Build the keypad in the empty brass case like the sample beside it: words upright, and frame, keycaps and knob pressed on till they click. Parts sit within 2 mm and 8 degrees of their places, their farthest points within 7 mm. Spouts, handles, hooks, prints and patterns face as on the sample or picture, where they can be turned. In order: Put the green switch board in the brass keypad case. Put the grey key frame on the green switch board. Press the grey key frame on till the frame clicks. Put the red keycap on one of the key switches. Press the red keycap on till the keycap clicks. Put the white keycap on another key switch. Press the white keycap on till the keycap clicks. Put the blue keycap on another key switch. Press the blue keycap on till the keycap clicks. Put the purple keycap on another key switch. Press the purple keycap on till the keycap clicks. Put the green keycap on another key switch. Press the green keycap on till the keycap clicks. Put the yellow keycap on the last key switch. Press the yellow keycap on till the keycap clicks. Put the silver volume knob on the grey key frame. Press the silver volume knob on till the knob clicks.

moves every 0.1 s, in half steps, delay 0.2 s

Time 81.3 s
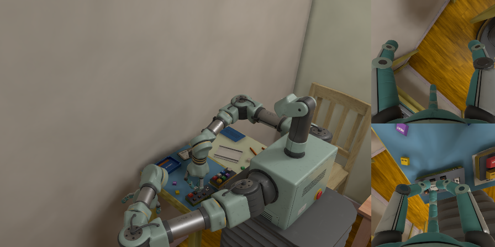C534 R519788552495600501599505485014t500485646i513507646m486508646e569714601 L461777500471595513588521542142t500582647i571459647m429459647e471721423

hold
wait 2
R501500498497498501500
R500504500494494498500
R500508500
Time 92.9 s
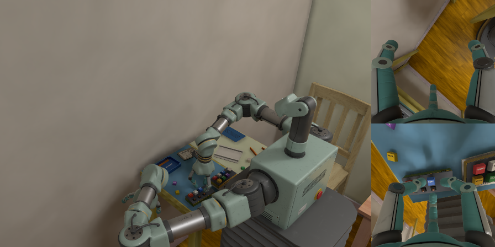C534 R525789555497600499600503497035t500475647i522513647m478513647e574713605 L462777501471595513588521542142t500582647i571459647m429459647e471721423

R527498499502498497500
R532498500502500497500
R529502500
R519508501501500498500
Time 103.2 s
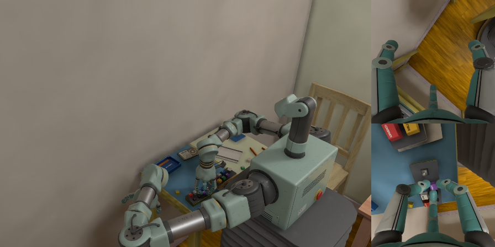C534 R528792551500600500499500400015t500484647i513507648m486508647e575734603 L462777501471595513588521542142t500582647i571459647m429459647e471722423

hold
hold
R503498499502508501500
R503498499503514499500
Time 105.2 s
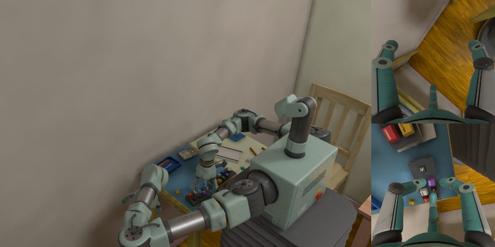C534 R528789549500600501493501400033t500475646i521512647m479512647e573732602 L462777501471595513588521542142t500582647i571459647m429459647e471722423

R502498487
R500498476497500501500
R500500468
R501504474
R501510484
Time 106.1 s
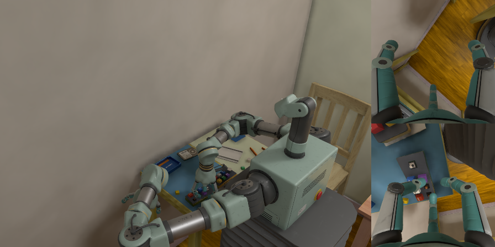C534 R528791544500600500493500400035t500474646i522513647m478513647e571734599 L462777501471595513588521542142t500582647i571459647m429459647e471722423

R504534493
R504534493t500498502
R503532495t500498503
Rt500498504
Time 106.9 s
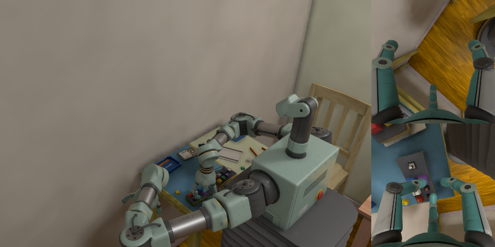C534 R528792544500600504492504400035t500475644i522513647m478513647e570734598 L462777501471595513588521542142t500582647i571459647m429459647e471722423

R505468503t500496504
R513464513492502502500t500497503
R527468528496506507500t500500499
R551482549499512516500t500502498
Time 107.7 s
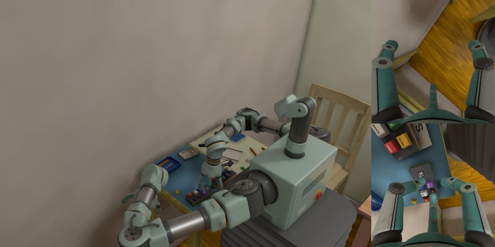C534 R535786551492600502486501401036t500474647i522513647m478513647e580733607 L462777500471595513588521542142t500582647i571459647m429459647e471722423

R604490614505530503500
R604494614500530490500
R603498616495530482500
R601508615492530480500
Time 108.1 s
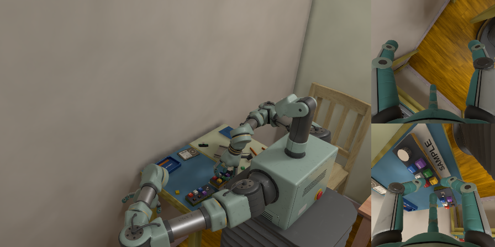C534 R550784569478597508470501405036t500474647i522513647m478513647e608732621 L462777501471595513588521542142t500582647i571459647m429459647e471722423

R594518610487528479500
R577536589486524481500
R557550565487516484500
R532548534491508489500
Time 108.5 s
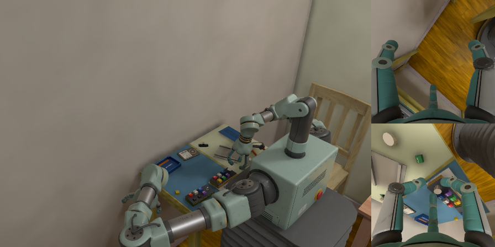C534 R571786592491599507451502413036t500474647i522513647m478513647e636729625 L462777501471595513588521542142t500582647i571459647m429459647e471722423

R514538515493504493500
R503520502
R501508498
hold
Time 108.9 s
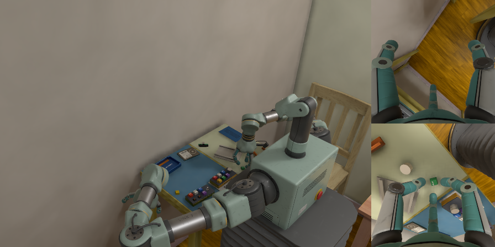C534 R579794601499600500445499417036t500474647i522513647m478513647e646732623 L462777501471595513588521542142t500582647i571459647m429459647e471722423

hold
R501498498
R501500498t500505500i496498500m504498500
R501506498500498500500t500506500m504497500
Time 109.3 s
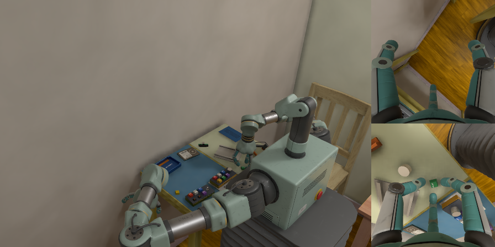C534 R579795601500600499445499417036t500474647i522513647m478513647e646732623 L462777501471595513588521542142t500582647i571459647m429459647e471722423

R499514497t500506500i496497500m504497500
R499516497t500506500i495497500m505497500
R501512498t500506500m505498500
Rt500506500i495497500m505498500
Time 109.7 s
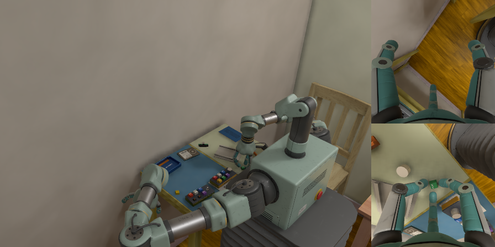C534 R579797600500600499445499416025t500480647i519511647m482510647e645733623 L462777501471595513588521542142t500582647i571459647m429459647e471722423

Rt500506500i495497500m505497500
Rt500501500i495497500m500499500
Rt500504498i496498498m504497498
Rt500507496i493496495m508495495
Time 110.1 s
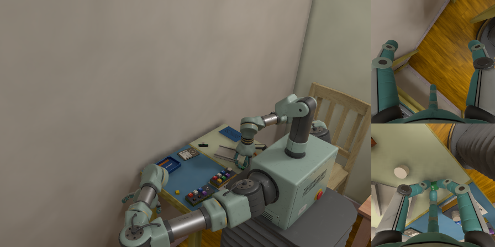C534 R579798600500600499445499416016t500486648i515508648m486509648e645734623 L462777501471595513588521542142t500582647i571459647m429459647e471722423

R502496501502500501500
R501486498
R499470497505498503500i494496497
R488446485508496506500
R474428470514492512500
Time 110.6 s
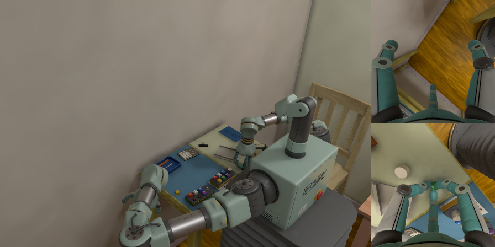C534 R579798601500600500445500416014t500487647i513508646m487509646e645734623 L462777501471595513588521542142t500582647i571459647m429459647e471722423

R447430442513486516500
R424444419514482519500
R408464401513478521500
R401480396511476522500
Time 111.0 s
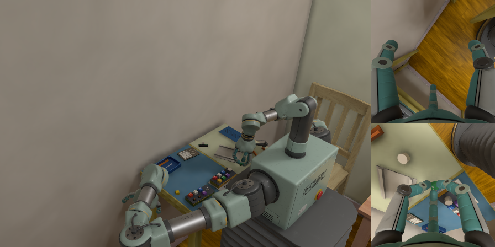C534 R574787596493600507449502414014t500487647i514508646m487509646e640730625 L462777501471595513588522542142t500582647i571459647m429459647e471722423

R401492394509474523500
R401498396505474521500e365512464
R401502396499474512500e365496457
R400506398495474497500e363488448
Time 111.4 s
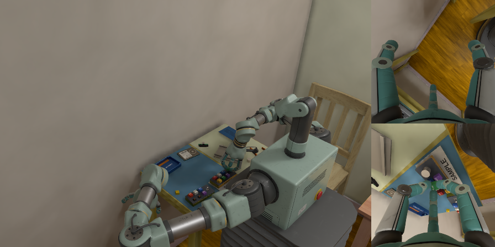C534 R556783578479597512462503408014t500487647i514508646m487509646e615731623 L462777501471595513588521542142t500582647i571459647m429459647e471722423

R400512401494476481500
R404514406493478471500
R417518419495480465500
R436520435495484465500
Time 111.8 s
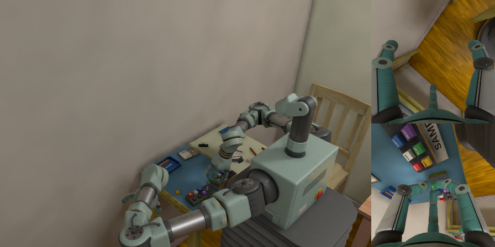C534 R539784562476597508476502403014t500487647i514508646m487509646e589730613 L462777501471595513588522542142t500582647i571459647m429459647e471721423

R460520459498490474500i494496497m506494496
R481520478497496486500
R496512492
hold
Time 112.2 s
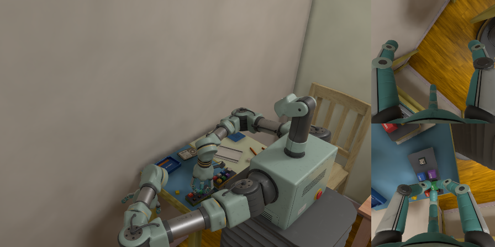C534 R524788548496600503487503401014t500487647i514508646m487509646e570730599 L461777500471595513588521542142t500582647i571459647m429459647e471721423

R502498501
hold
hold
R502500501503494502500
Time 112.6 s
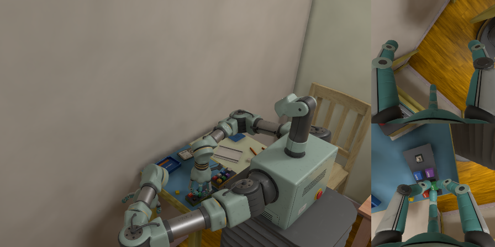C534 R523790546500600502489502401014t500486647i514508646m487508646e569731598 L462777501471595513588521542142t500582647i571459647m429459647e471721423

R502504501506490502500
R502506501
R503508499503496502500
R502508501
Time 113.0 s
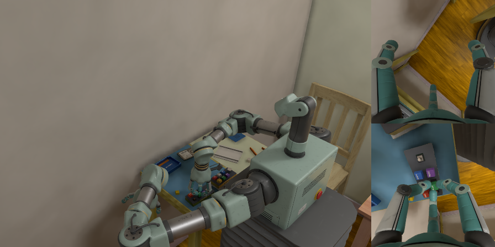C534 R523790546499600504491504400014t500486647i514508646m487508646e568730598 L462777501471595513588521542142t500582647i571459647m429459647e471721423

R503506499m506496497
R502504501
R503500499
hold
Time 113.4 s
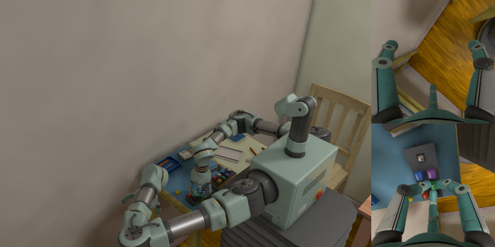C534 R522792546499600505493505400013t500487647i513508646m488507646e568731597 L462777501471595513588521542142t500582647i571459647m429459647e471721423

hold
Rt500503498i497498498m502499499
R503498499t500499500i499500500m500499500
R502494497t500499500i501501500m499501500
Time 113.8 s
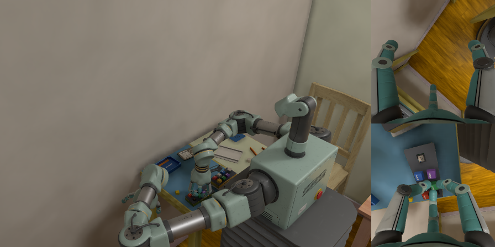C534 R522792546498600505493505400013t500487647i514508646m488507645e568731597 L462777501471595513588521542142t500582647i571459647m429459647e471721423

R502488497t500498500i503502500m497502500
R502480494t500497500i504502500m496502500
R501476491t500491499i507504500m492504500
R503480492t500490500m493504501
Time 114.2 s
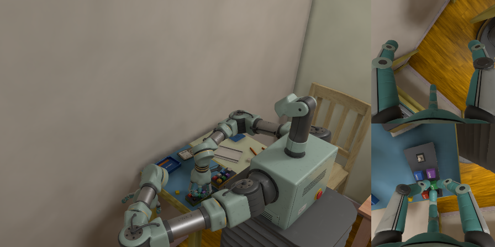C534 R522792546499600505493505400016t500484647i515508646m487508645e568731597 L462777501471595513588521542142t500582647i571459647m429459647e471721423

R503490495t500493500
Ri502502500m497502501
hold
hold
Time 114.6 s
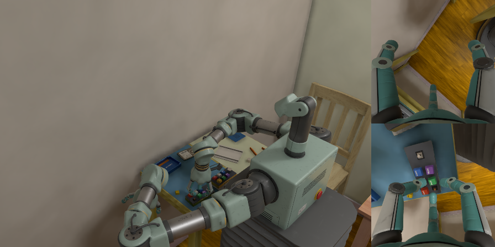C534 R522789545498600505493505400032t500475647i521512646m480511646e567729597 L462777501471595513588521542142t500582647i571459647m429459647e471721423

hold
R505508506494494498500t500505500i497498500m504498500
R507518512489488498500
R505522513491488496500t500506500m504498500
R503516507t500506500i497498501m504497500
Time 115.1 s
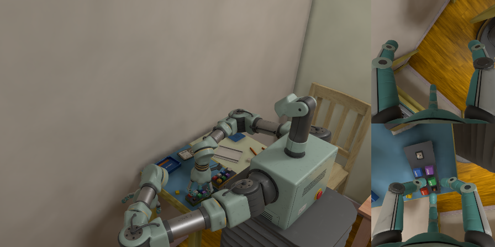C534 R523790545499600503495503400032t500477647i521512646m479512647e567729597 L462777501471595513588521542142t500582647i571459647m429459647e471721423

Rt500505500i497498501m504498500
Rt500505500i496497500m504497500
Rt500505500i495497500m505498500
R503498499t500501500i495497500m505497500
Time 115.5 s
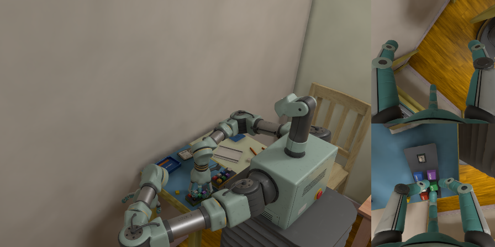C534 R523793546500600500499500400022t500483647i518511647m483509647e570732598 L462777501471595513588521542142t500582647i571459647m429459647e471721423

Ri495497500m500500499
Rt500504498i498499498m503498498
Rt500508497i494497496m507496496
Rm508495496
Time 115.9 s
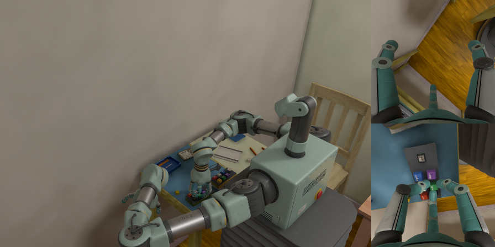C534 R523793546500600500499500400016t500484647i514508648m485508647e570732598 L462777501471595513588521542142t500582647i571459647m429459647e471721423

hold
R503498499499502502500i495496497
R504498498502510504500
R506498499504518505500
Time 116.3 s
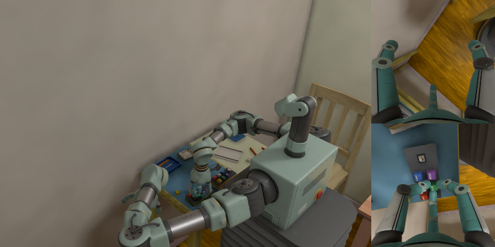C534 R523793546500600500499500400015t500486647i513508646m486508647e570732598 L462777501471595513588521542142t500582647i571459647m429459647e471721423

R506498499505516503500
Rm508494497
R503498499t500507497i494497498
hold
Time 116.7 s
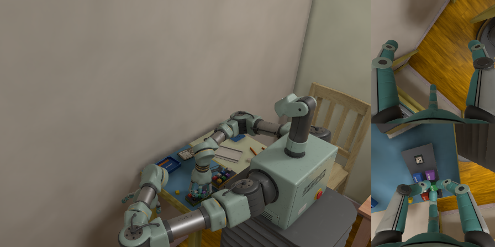C534 R523793546498600502491502400014t500486647i513507646m486508647e570733598 L462777501471595513588521542142t500582647i571459647m429459647e471721423

hold
Rt500504498i497498498m504497498
R503498499t500499500i500500499m500500499
R503494499t500498500i501501500m499501500
R502488497t500497500i503501500m498501500
R502480494t500497500i504502500m497502500
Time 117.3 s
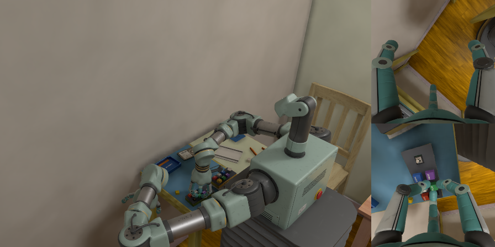C534 R523793546498600503490502400016t500484647i514508646m485509647e570732598 L462777501471595513588521542142t500582647i571459647m429459647e471721423

R502476489t500492500i507504500m494504500
R501480491t500491499i507504500m493504499
Rt500494499
hold
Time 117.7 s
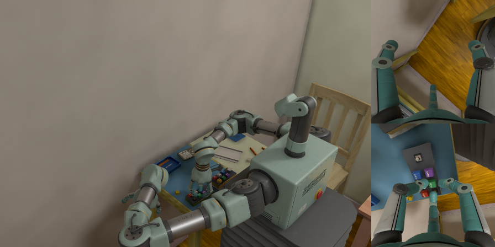C534 R523790545498600503491503400027t500478647i519511646m481511647e569731598 L462777501471595513588521542142t500582647i571459647m429459647e471721423

Rm499500500
hold
R504498498
R502498487498500499500
R501496474497500498500
R500498471
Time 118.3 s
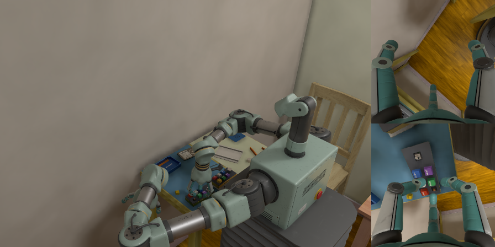C534 R523789545498600503491502400036t500474646i522513646m477513646e568730598 L462777501471595513588521542142t500582647i571459647m429459647e471721423

R501502474497500498500
R501508484
R503514492
R504520498
